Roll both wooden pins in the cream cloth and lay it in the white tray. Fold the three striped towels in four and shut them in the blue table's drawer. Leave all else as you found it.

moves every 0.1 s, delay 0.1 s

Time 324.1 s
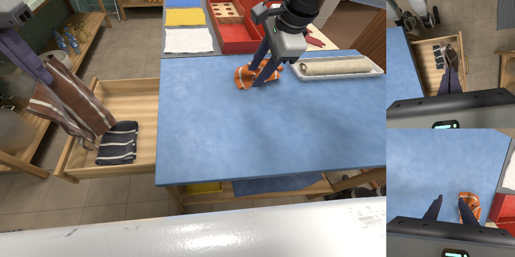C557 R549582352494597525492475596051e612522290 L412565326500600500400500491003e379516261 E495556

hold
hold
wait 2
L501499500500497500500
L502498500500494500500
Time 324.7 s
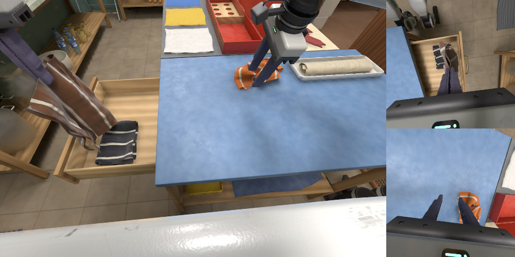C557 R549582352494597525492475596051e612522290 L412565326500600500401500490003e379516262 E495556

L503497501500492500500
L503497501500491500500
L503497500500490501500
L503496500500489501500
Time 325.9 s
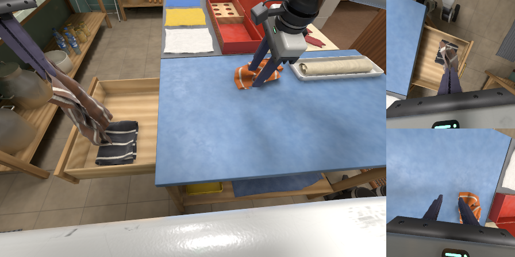C557 R549582352494597525492475596051e612522290 L417561327500600500419500442003e381512264 E495556

L506495500500484500500
L506495500500483500500
L505495500500483500500
L505495501500483499500
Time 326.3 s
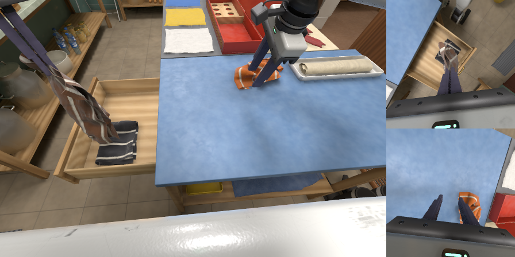C557 R549582352494597525492475596051e612522290 L420558327499600500436500423003e383511265 E495556

L505495501500482499500e503493500
L504496500500482500500
L504496500500483500500
L504496500500483500500
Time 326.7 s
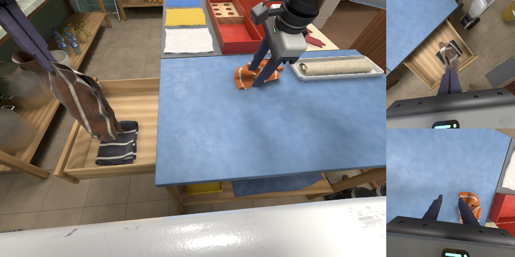C557 R549582352494597525492475596051e612522290 L422556327500600500459500409003e384508265 E495556

L504496500500483500500
L503497500500484500500
L502498501500484500500
L502498501500484500500
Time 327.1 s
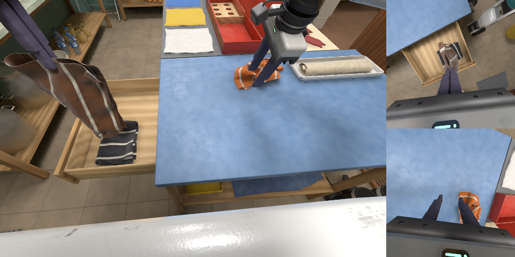C557 R549582352494597525492475596051e612522290 L423555327500600500484500401003e385507266 E495556

L501499500500485500500
L500499500500486500500e501495498
L500500500500485500500
L501500500500485500500
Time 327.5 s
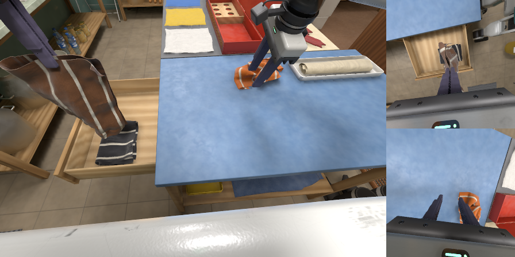C557 R549582352494597525492475596051e613522290 L424554328500600500507500400003e386506266 E495556

L500500500500485500500
L499500500500484500500
L499500500500484500500
L500500500500483500500
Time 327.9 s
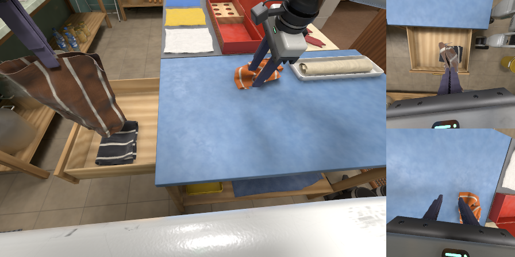C557 R549582352494597525492475596051e612522290 L424554328500600500531500405003e386505266 E495556

L500500500500483500500
L499500500500483500500
L499501500500482500500e501496498
L499501500500482500500
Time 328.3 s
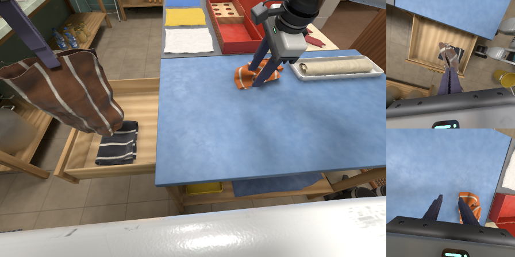C557 R549582352494597525492475596051e612522290 L424554328500600500558500418003e386504265 E495556

L499500499500482500500
L499500499500482500500
L499500500500482500500
L499500500500483500500
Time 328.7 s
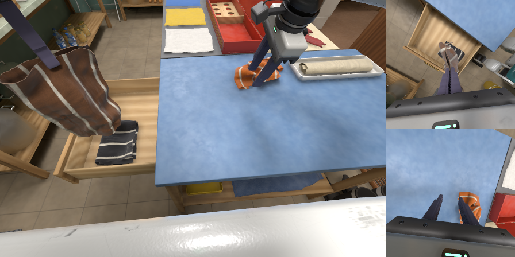C557 R549582352494597525492475596051e612522290 L423554328500600500576500435003e386504265 E495556

L499501500500483500500
L499501500500483500500e500496498
L499501500500484500500
L499500500500485500500
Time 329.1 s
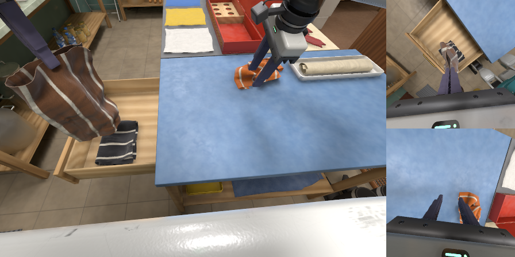C557 R549582352494597525492475596051e612522290 L423555327500600500590500457003e386503264 E495556

L498501500500485500500
L498501500500485500500
L498501499500487500500
L498500500500488500500
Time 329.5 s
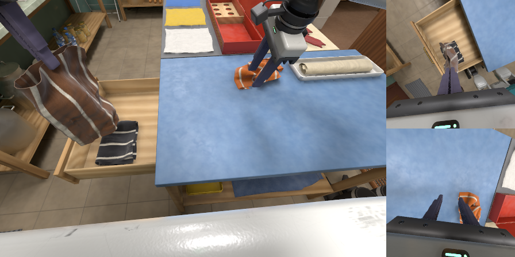C557 R549582352494597525492475596051e612522290 L422555328500600500598500479003e386503264 E495556

L499501500500489500500
L499501500500489500500
L498501500500490500500
L498501500500492500500
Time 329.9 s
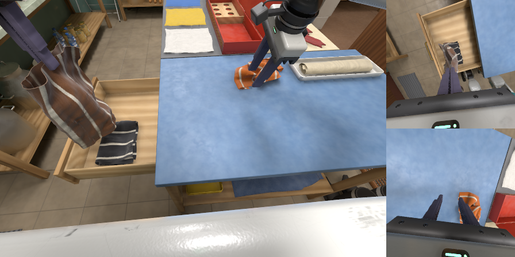C557 R549582352494597525492475596051e612522290 L421556327500600500600500499003e385503263 E495556

L498501500500494500500e500497498
L499502499500495500500
L499501499500496500500
L498501500
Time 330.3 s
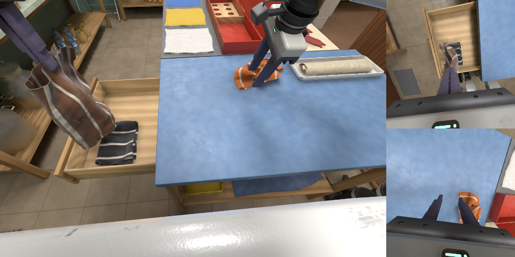C557 R549582352494597525492475596051e612522290 L421557327500600500600500508003e385503263 E495556

L498503500
L498505500
L497508500
L497510500
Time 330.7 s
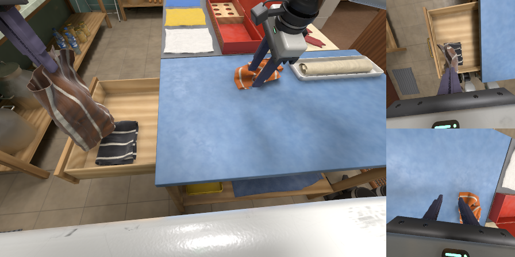C557 R549582352494597525492475596051e612522290 L420558327500600500600500509003e384503262 E495556

L497511500
L497512499
L497512499
L497510500
